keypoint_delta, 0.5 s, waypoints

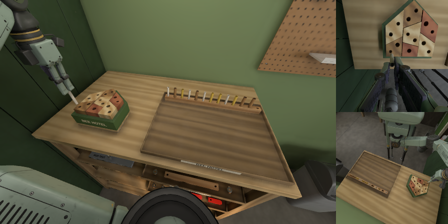R -369 253 379, 2 100 -1, 98 -2 -22, 9. Base. Head 2 45. Camera 450, 0 70 71, 100 0 0

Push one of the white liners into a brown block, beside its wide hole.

R498501501501501499493501501 B500500500
